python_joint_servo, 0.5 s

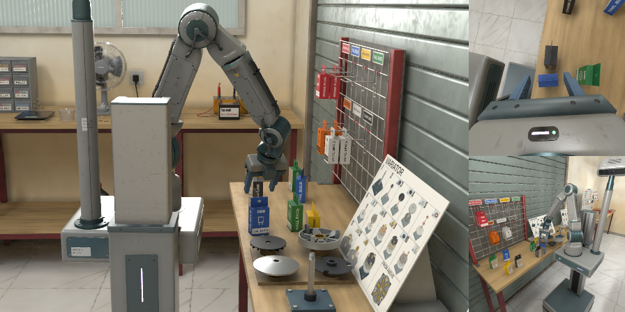R joints 130 19 41 137 25 42 -129, 147 -296 145, 48 16 -86, 32 -95 -1, 68. Torso joints 537. Base. Camera -1588 -234 674, 97 1 -24, 1 -100 1
arm.servo_j([2.276, 0.324, 0.715, 2.386, 0.439, 0.738, -2.250])
arm.gripper.move(0.068)
torso.move(0.537)
base.move(0.000, 0.000, 0.000)

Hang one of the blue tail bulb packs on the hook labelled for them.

arm.servo_j([2.208, 0.533, 0.642, 2.400, 0.381, 0.529, -2.277])
arm.gripper.move(0.066)
